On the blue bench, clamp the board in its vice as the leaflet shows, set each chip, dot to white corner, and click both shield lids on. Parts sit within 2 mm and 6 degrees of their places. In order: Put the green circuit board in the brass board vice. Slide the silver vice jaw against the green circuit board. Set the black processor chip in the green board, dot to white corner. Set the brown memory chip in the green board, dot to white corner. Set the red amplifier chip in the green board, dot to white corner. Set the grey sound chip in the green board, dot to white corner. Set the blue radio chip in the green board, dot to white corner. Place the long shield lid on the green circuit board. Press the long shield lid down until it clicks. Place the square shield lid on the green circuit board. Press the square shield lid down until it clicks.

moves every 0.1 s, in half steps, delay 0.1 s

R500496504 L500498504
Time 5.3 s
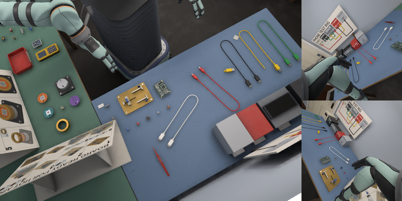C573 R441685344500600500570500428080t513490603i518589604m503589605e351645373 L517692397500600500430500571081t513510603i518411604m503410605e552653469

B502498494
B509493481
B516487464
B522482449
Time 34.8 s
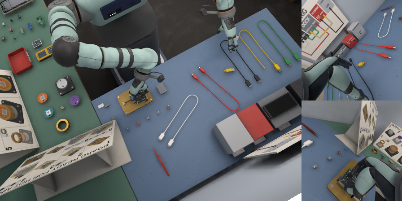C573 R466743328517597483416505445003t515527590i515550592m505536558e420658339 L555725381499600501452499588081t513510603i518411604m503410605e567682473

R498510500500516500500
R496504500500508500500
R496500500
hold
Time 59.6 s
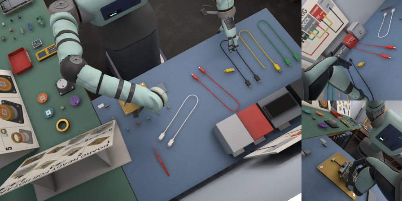C573 R466741324490599486452508588000t515534590i519541591m505538553e419673332 L555725381499600501453499588081t513510603i518411604m503410605e567682473

R498506504495498488500
R498510504497500492500
R498514504
R496512500
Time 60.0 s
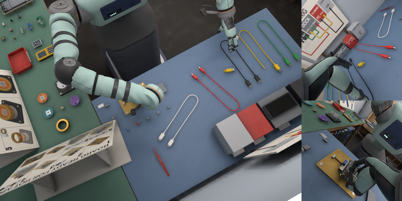C573 R466744325498598482453515587000t515534590i519541591m505538553e414674330 L555725381499600501452499588081t513510603i518411604m503410605e567682473

R496508500
R496506502
R496504502
R496500500
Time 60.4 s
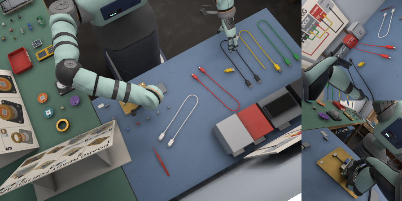C573 R466746325498598482453514587000t515534590i519541591m505538553e414675329 L555725381499600501453499588081t513510603i518411604m503410605e567682473

R496498498
R494498497
R492498497
hold
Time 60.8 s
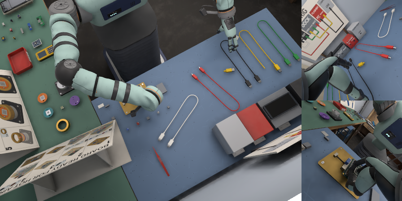C573 R466746324498598483453514587000t515534590i519541591m505538553e414676329 L555725381499600501452499588081t513510603i518411604m503410605e567682473

R494498501
R494498501
R494498501
hold
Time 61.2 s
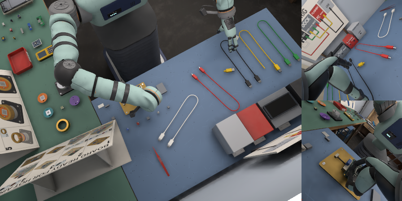C573 R465746324498598483453514587000t515534590i519541591m505538553e413675329 L555725381499600501453499588081t513510603i518411604m503410605e567682473

hold
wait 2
R498492500
R498488500
R496484502
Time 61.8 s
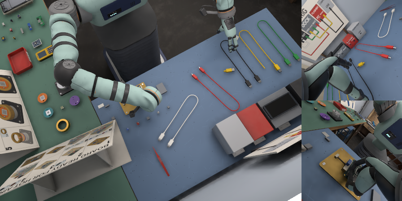C573 R465746324498598483453514587000t515534590i519541591m505538553e413675329 L555725381499600501452499588081t513510603i518411604m503410605e567682473

R496480502500500502500
R498480500503500506500
R500482500505500510500
R502488502505502514500
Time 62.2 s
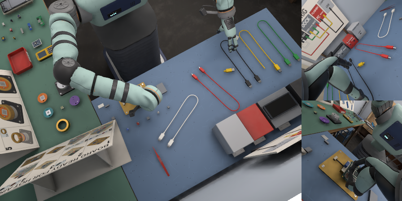C573 R465743324496599483452513587000t515534590i519541591m505538553e414673330 L555725381499600501452499588081t513510603i518411604m503410605e567682473

R504494502505502514500
R502496500505500508500
hold
hold
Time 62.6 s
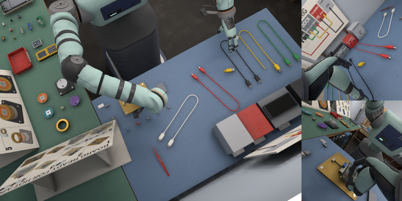C573 R465741324487598488452505588000t515534590i519541591m505538553e419674332 L555725381499600501452499588081t513510603i518411604m503410605e567682473

hold
R496494502
R496492502i499496497
R496494500500494500500t501503498i498499498m500499502
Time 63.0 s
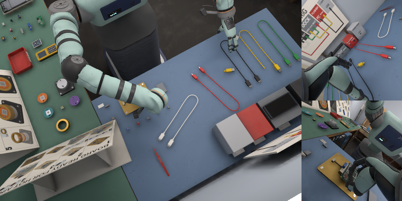C573 R465741324487598488452505588000t515534590i519541591m505538553e419674332 L555725381499600501453499588081t513510603i518411604m503410605e567682473

R496494496500482500500t500497500i497506500m500500505
R495496492500464500500t500492500i496512501m500498507
R493498489500448500500t500492501i498511501m500499507
R492496483498434500500i498508501m500500505
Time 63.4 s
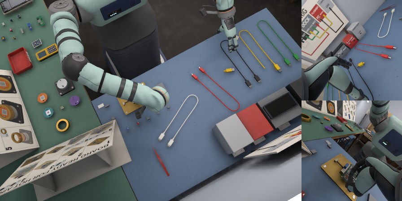C573 R465740323489598486440504580000t515532590i517546591m505537557e421672333 L555725381499600501452499588081t513510603i518411604m503410605e567682473

R490496481498422500500
R490498481500418500500i499501500
R492498481500416500500m500500501
R492498479500416500500
